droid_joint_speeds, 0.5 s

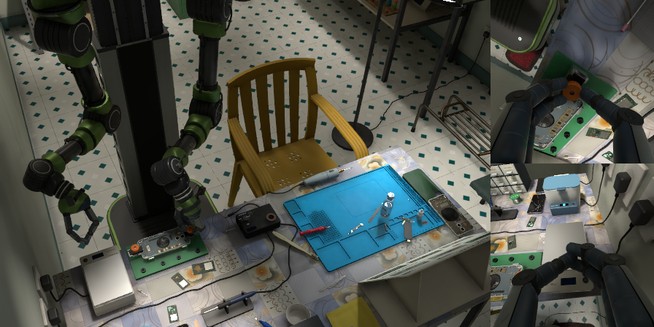R joints 45 -18 122 65 -97 37, 451 -337 157, 82 0 -58, 0 -100 0, 0, tips 0 -2 140, 12 1 144, -12 1 144. L joints -41 7 97 -37 -87 -115, 462 -24 58, 0 1 -100, 89 46 0, 14, tips 0 18 144, 12 -14 146, -12 -13 146. Torso joints 584. Base. Camera 1450 -313 1398, -63 31 -72, 42 91 1

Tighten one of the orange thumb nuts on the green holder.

[0.00, 0.00, 0.00, 0.00, 0.00, 0.00, 1.00, 0.000, 0.005, -0.002, 0.000, -0.004, -0.002, 0.000, -0.004, -0.002, 0.06, -0.10, 0.12, 0.29, 0.36, -0.60, 1.00, 0.000, 0.000, 0.000, 0.000, 0.000, 0.000, 0.000, 0.000, 0.000, 0.000, 0.000, 0.000, 0.000]
